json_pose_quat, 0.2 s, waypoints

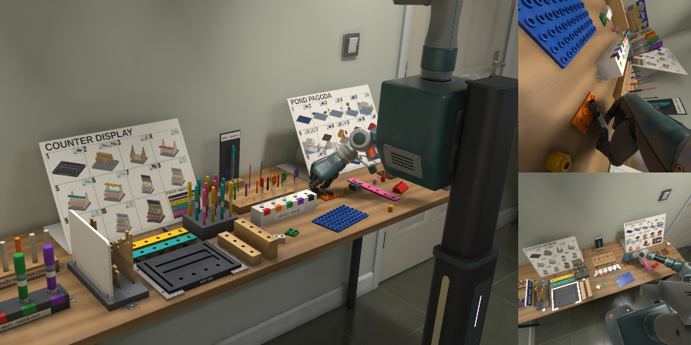R 556 -179 6, 46 -3 -89, 5 100 -1, 0, tips 18 35 105, 19 56 108, 7 43 66, -9 40 58, -21 40 53. Base. Camera -709 1152 785, 71 -60 -37, -64 -77 4
{"arm": {"position": [0.556, -0.179, 0.006], "rotation": [0.239, 0.022, 0.971, -0.008], "gripper": 0.000, "thumb": [0.018, 0.035, 0.105], "index": [0.019, 0.056, 0.108], "middle": [0.007, 0.043, 0.066], "ring": [-0.009, 0.040, 0.058], "little": [-0.021, 0.040, 0.053]}, "base": [0.000, 0.000, 0.000]}

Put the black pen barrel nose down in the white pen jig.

{"arm": {"position": [0.556, -0.180, 0.033], "rotation": [0.243, 0.019, 0.970, -0.008], "thumb": [0.019, 0.042, 0.102], "index": [0.020, 0.048, 0.103], "middle": [0.007, 0.044, 0.063], "ring": [-0.010, 0.041, 0.057], "little": [-0.021, 0.041, 0.052]}, "base": [0.000, -0.001, 0.000]}
